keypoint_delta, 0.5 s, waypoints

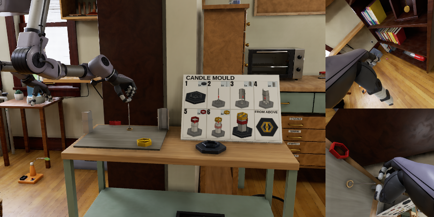R -157 299 1367, 44 88 -19, 40 0 92, 6, tips 16 32 109, 22 62 109, 5 44 74, -11 40 66, -27 38 59. L -676 348 1630, 0 100 0, -48 0 -88, 96, tips 15 12 123, 26 -105 124, 5 -106 125, -16 -106 122, -40 -102 103. Base. Camera 443, 0 24 97, 100 2 0

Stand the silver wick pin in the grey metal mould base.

R500528497500501502500500502t500500500i500500500m500500500r500500499l500500500 L500500500 B500500500
